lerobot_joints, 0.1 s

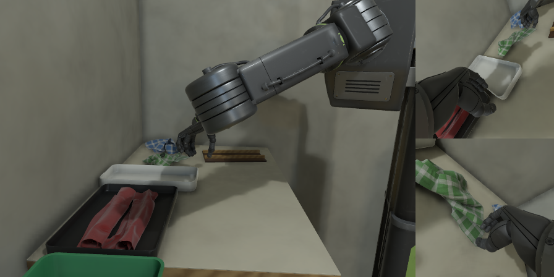R joints 75 26 -112 62 50 -32 60, 657 -166 27, 2 -3 -100, 99 13 1, 20, tips 13 24 104, 18 56 105, 3 58 105, -11 58 103, -23 60 92. L joints 55 50 -82 129 25 -81 83, 438 129 128, 0 -4 -100, -100 -2 0, 37, tips 12 -15 104, 17 -64 105, 3 -64 105, -11 -65 102, -23 -66 92. Torso joints 833. Base. Camera 66 878 373, 41 -88 -24, -90 -43 2
{"right_j1.pos": 74.7, "right_j2.pos": 25.7, "right_j3.pos": -111.8, "right_j4.pos": 62.0, "right_j5.pos": 50.5, "right_j6.pos": -32.1, "right_j7.pos": 60.2, "right_grip.pos": 25, "right_thumb_x.pos": 12.8, "right_thumb_y.pos": 24.4, "right_thumb_z.pos": 103.8, "right_index_x.pos": 17.5, "right_index_y.pos": 56.0, "right_index_z.pos": 104.8, "right_middle_x.pos": 3.4, "right_middle_y.pos": 58.0, "right_middle_z.pos": 105.0, "right_ring_x.pos": -10.7, "right_ring_y.pos": 58.1, "right_ring_z.pos": 102.5, "right_little_x.pos": -23.1, "right_little_y.pos": 59.8, "right_little_z.pos": 91.8, "left_j1.pos": 55.3, "left_j2.pos": 50.0, "left_j3.pos": -81.7, "left_j4.pos": 129.5, "left_j5.pos": 25.0, "left_j6.pos": -81.1, "left_j7.pos": 82.8, "left_grip.pos": 46, "left_thumb_x.pos": 12.4, "left_thumb_y.pos": -14.9, "left_thumb_z.pos": 104.3, "left_index_x.pos": 17.4, "left_index_y.pos": -64.4, "left_index_z.pos": 105.1, "left_middle_x.pos": 3.5, "left_middle_y.pos": -64.2, "left_middle_z.pos": 105.2, "left_ring_x.pos": -10.9, "left_ring_y.pos": -64.7, "left_ring_z.pos": 102.4, "left_little_x.pos": -22.7, "left_little_y.pos": -66.4, "left_little_z.pos": 92.1, "t1.pos": 832.9, "forward.pos": 0.0, "left.pos": 0.0, "turn_left.pos": 0.0}

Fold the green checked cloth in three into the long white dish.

{"right_j1.pos": 74.6, "right_j2.pos": 25.5, "right_j3.pos": -111.8, "right_j4.pos": 61.7, "right_j5.pos": 50.6, "right_j6.pos": -32.2, "right_j7.pos": 60.2, "right_grip.pos": 32, "right_thumb_x.pos": 12.2, "right_thumb_y.pos": 20.3, "right_thumb_z.pos": 104.6, "right_index_x.pos": 17.5, "right_index_y.pos": 58.8, "right_index_z.pos": 105.9, "right_middle_x.pos": 3.4, "right_middle_y.pos": 58.2, "right_middle_z.pos": 105.7, "right_ring_x.pos": -10.7, "right_ring_y.pos": 58.7, "right_ring_z.pos": 102.5, "right_little_x.pos": -22.9, "right_little_y.pos": 60.6, "right_little_z.pos": 91.8, "left_j1.pos": 55.3, "left_j2.pos": 50.0, "left_j3.pos": -81.7, "left_j4.pos": 129.5, "left_j5.pos": 25.0, "left_j6.pos": -81.1, "left_j7.pos": 82.8, "left_grip.pos": 45, "left_thumb_x.pos": 12.6, "left_thumb_y.pos": -14.7, "left_thumb_z.pos": 104.3, "left_index_x.pos": 17.3, "left_index_y.pos": -64.4, "left_index_z.pos": 105.1, "left_middle_x.pos": 3.5, "left_middle_y.pos": -63.8, "left_middle_z.pos": 105.2, "left_ring_x.pos": -10.8, "left_ring_y.pos": -64.7, "left_ring_z.pos": 102.4, "left_little_x.pos": -22.7, "left_little_y.pos": -66.5, "left_little_z.pos": 92.1, "t1.pos": 832.9, "forward.pos": 0.0, "left.pos": -0.1, "turn_left.pos": 0.0}
